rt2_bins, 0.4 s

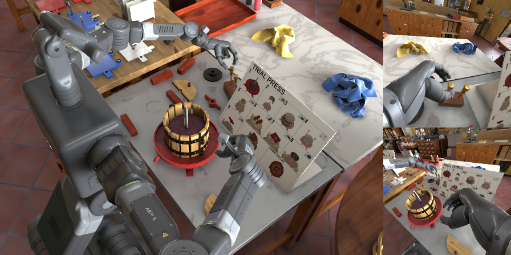R 319 -254 301, -17 65 -74, 97 25 0, 20, tips 15 29 125, 21 64 126, 4 64 125, -12 65 121, -27 67 109. L 693 151 154, 0 -73 -68, -100 1 -1, 31, tips 15 -24 124, 24 -70 125, 6 -70 125, -10 -40 66, -22 -39 59. Base. Camera -122 -719 1185, 36 51 -78, 81 -58 0

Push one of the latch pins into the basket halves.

0 128 128 128 128 128 128 202 128 128 128 128 128 128 128 128 128 128 128 128 128 128 128 128 122 118 128 128 128 200 128 124 128 128 132 128 128 132 128 128 128 128 128 128 128 128 128 128
